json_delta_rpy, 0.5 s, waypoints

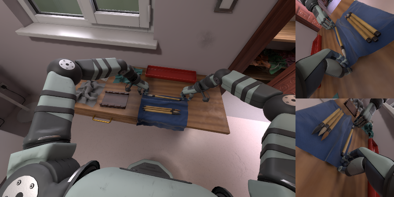R 569 -157 814, -4 -12 -99, 25 96 -13, 11, tips 13 28 105, 17 51 105, 3 51 105, -11 51 102. L 565 126 814, -3 13 -99, -26 96 14, 11, tips 12 -28 105, 17 -51 105, 4 -51 105, -10 -51 102. Base. Head 10 55. Camera 124 13 1409, 56 10 -82, 17 -98 0

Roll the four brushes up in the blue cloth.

{"right": {"position": {"x": 18.9, "y": -1.1, "z": -3.2}, "rotation": {"roll": -0.3, "pitch": 0.1, "yaw": -0.1}, "grip": 0.14, "thumb": {"thumb_x": -0.1, "thumb_y": 0.2, "thumb_z": -0.1}, "index": {"index_x": -0.2, "index_y": 2.9, "index_z": 0.9}, "middle": {"middle_x": 0.4, "middle_y": -1.0, "middle_z": 0.0}, "ring": {"ring_x": 0.0, "ring_y": -0.1, "ring_z": 0.0}}, "left": {"position": {"x": 19.4, "y": 0.7, "z": -2.7}, "rotation": {"roll": 0.2, "pitch": 0.1, "yaw": 0.1}, "grip": 0.15, "thumb": {"thumb_x": 0.0, "thumb_y": 0.2, "thumb_z": 0.2}, "index": {"index_x": 0.0, "index_y": -3.3, "index_z": 0.9}, "middle": {"middle_x": -1.0, "middle_y": 1.0, "middle_z": 0.0}, "ring": {"ring_x": 0.0, "ring_y": 0.1, "ring_z": 0.0}}, "base": {"forward": 0.3, "left": 0.0, "turn_left": 0.0}}
